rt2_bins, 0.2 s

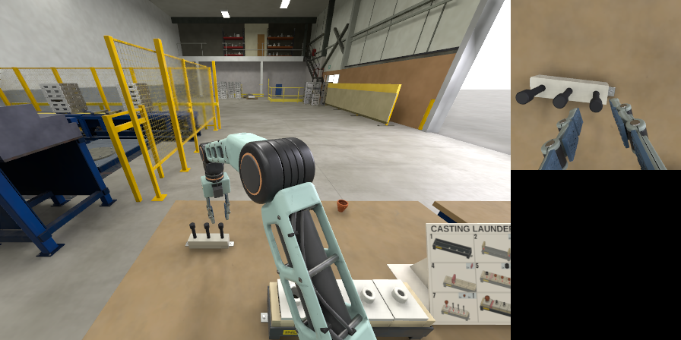R 540 280 167, 1 0 -100, 37 -93 0, 44. Base. Camera 11 135 654, 89 0 -46, 0 -100 0

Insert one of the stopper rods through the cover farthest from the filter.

0 128 128 117 128 128 128 173 128 128 128
